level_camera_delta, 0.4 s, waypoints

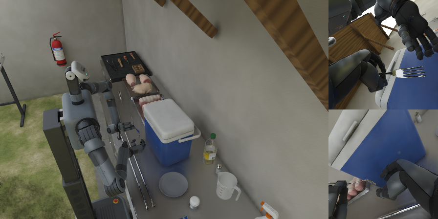R -182 1225 1226, -9 20 97, 97 22 5, 35, tips 17 21 123, 26 73 124, 6 73 125, -15 73 121. L -207 1134 1294, 97 -18 17, -2 62 78, 0, tips 17 -37 108, 24 -51 109, 6 -44 71, -13 -41 63. Camera 1363, 1 60 80, 100 -1 0

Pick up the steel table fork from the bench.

R510486542504507490501t500500500i500500500m500500500r499501500 L500500501t501496499i500504498m500500500r500500500
